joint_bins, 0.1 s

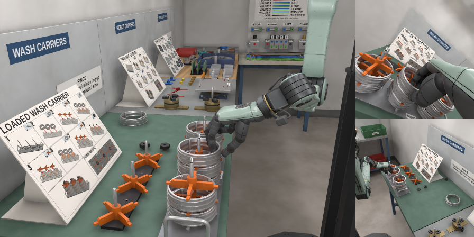R joints -71 1 110 -54 -94 68, 391 345 139, 30 -4 -95, 94 -15 31, 13, tips 20 41 148, 31 71 150, 8 74 150, -14 52 68. Torso joints 777. Base. Camera 369 1184 543, 16 -92 -35, -99 -16 -2

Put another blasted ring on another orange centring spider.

128 128 128 128 128 128 60 128 129 129 128 127 129 128 126 129 128 128 128 128 128 128 128
